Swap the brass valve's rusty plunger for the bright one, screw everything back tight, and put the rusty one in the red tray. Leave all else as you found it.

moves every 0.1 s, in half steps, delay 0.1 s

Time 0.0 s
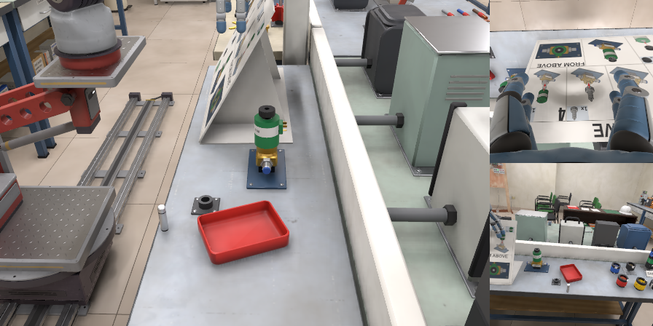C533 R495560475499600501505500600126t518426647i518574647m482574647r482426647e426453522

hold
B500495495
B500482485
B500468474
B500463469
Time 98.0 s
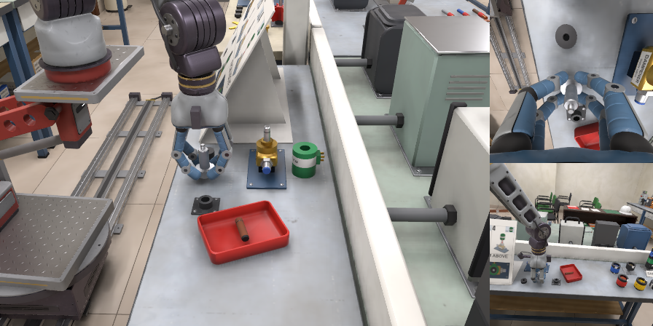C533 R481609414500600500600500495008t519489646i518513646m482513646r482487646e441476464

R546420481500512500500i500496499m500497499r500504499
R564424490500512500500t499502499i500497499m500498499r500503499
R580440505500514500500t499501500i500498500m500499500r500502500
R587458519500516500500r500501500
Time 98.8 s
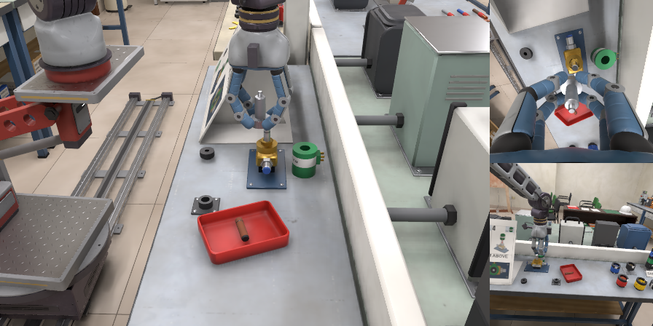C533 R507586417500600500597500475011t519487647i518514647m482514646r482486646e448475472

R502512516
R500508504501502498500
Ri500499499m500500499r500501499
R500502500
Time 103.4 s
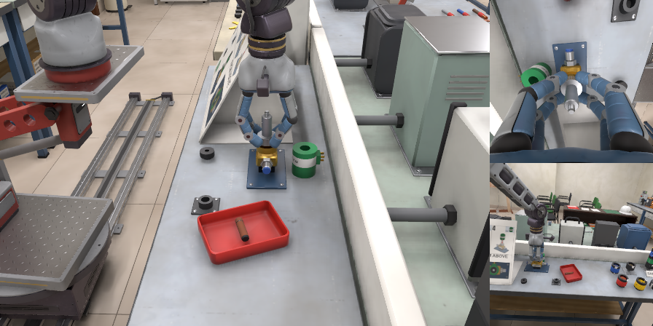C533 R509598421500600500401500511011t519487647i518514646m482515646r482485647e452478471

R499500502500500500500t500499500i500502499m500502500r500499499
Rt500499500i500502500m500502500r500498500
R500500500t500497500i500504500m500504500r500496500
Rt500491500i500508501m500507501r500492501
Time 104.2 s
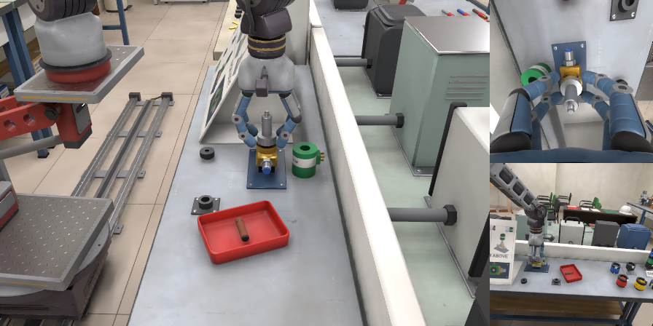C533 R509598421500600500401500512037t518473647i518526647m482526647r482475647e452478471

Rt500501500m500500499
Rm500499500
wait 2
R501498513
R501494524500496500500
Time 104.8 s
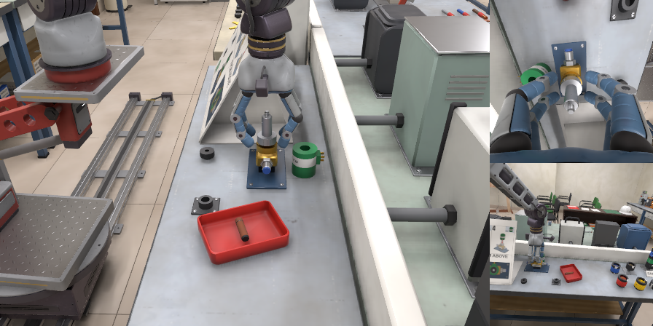C533 R509598421500600500401500512041t519472647i518529647m482529647r482472647e452478471

R500494523500476500500
R494500515500452500500
R490502505500422500500
R484500496500398500500
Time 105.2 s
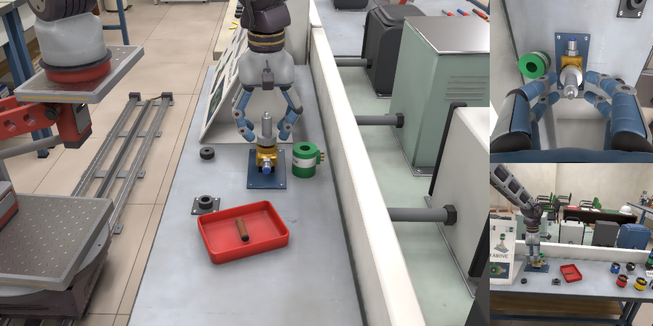C533 R509598426500600500400500493041t519472647i518529647m482529647r482472647e452476473

R485500490500390500500
R487500489500388500500
R490500487498386499500
R491500484497386501500
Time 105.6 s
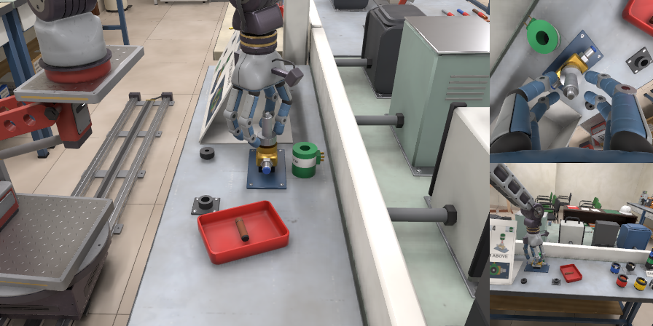C533 R506598424500600500435500424041t519472647i518529647m482529647r482472647e450476472

R496500483499388502500
R500500483499388502500
R503498482500388500500
R506500483500386500500
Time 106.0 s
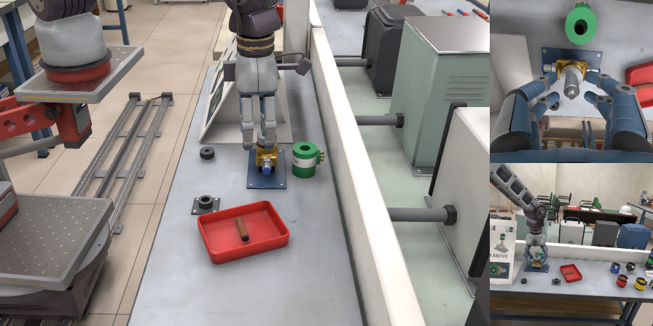C533 R505597421500600500515500401041t519472647i518529647m482529647r482472647e450476471

R509502487500386500500
R513502490499388502500
R516500491499388502500
R517498494500386500500
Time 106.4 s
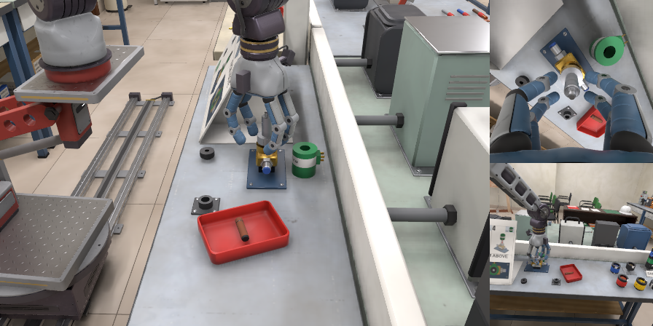C533 R506598417500600500585500447041t519472647i518529647m482529647r482472647e451479469

R517500500500386500500
R516500502498388499500
R517500506498388499500
R514500508499388502500
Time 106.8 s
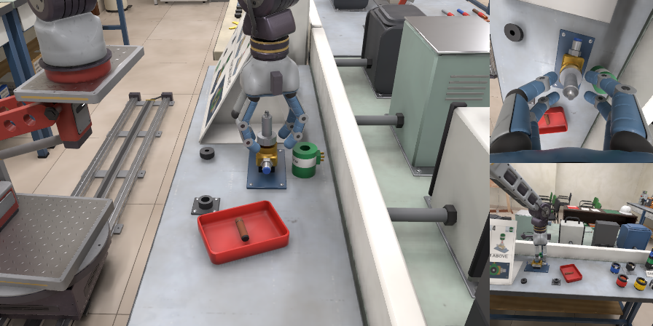C533 R510598417500600500596500529041t519472647i518529647m482529647r482472647e453480469

R513500511499386502500
R509500514500386500500
R506500517500388500500
R504500517498392499500t500502500i500498500m500498500r500502500
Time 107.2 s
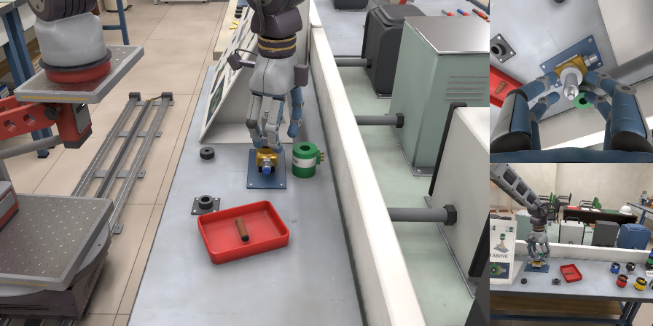C533 R513598419500600500541500591041t519472647i518529647m482529647r482472647e454481470

R501498513498410499500t500506500i500495500m500495500r500505500
R498500510499436502500
R498502506500466500500t500505500i500495500m500495500r500505500
Rt500501500i500495500m500495500r500505500
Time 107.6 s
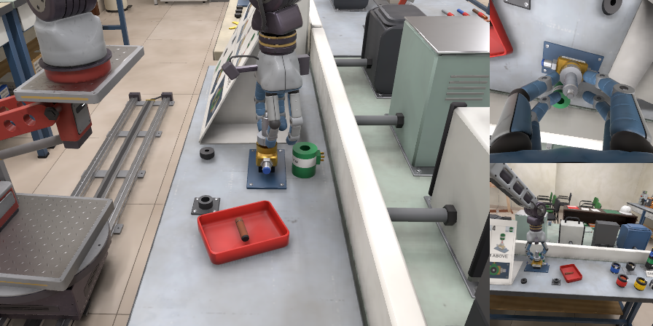C533 R513597422500600500475500597033t519476647i518525647m482525647r482475647e454479472

R500500500t500504499i500496499m500496499r500504499
Rt500510496i500488496m500489496r500511496
Rt500516494i500480492m500482493r500518493
R500500500500502500500t500518493i500477491m500481492r500519492
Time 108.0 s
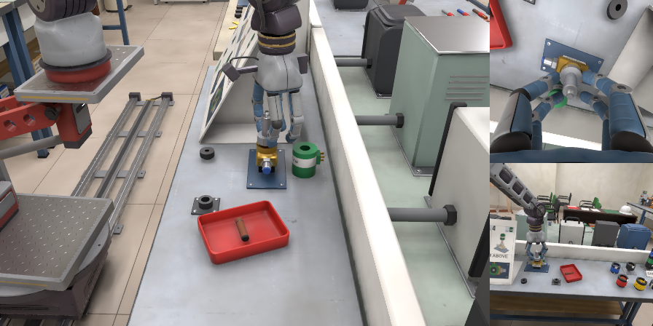C533 R513598423500600500470500596030t519477647i518523647m482520645r482481645e454479472

R501500498500510500500t500518494i500477491m500486495
R501500496500528500500i500477491m500493498r500507498
R501498492502550501500i500477492m500495499r500505499
R500500489502578501500t500516494i500479492m500497499r500503499
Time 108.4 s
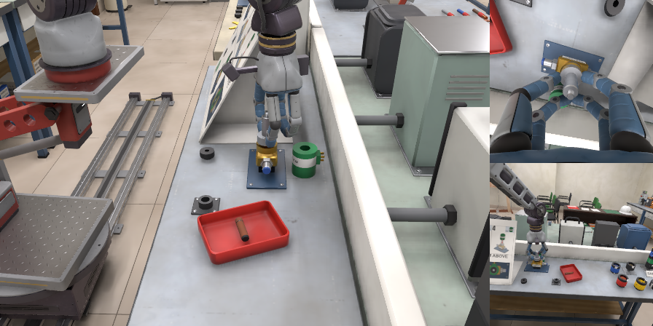C533 R513598422500600500480500598028t519478646i518522646m482506641r482494641e454479471

R497500486500602500500t500513496i500482494m500499500r500501500
R493500484500610500500t500510497i500486496m500504501r500497501
R491500486500612500500t500508498i500489497m500506502r500494502
R488500487501614498500t500507498i500492498m500508503r500493503
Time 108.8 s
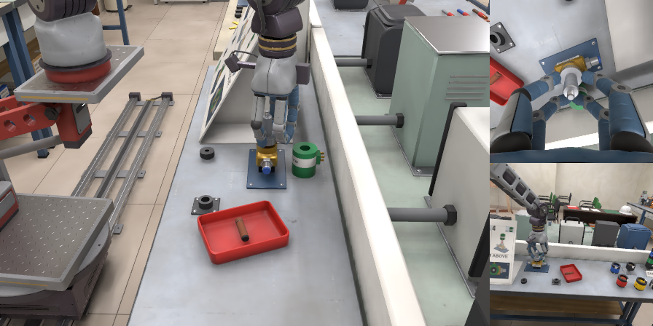C533 R513598419500600500548500588028t518478647i518522646m482507642r482493642e454481470

R487500491501614498500i500492498r500493502
R485500494501612498500t500508498i500490497m500503501r500497501
R484500498502612501500t500509497i500488496m500498499r500502499
R482500502502612501500t500512496i500485495m500494498r500506498
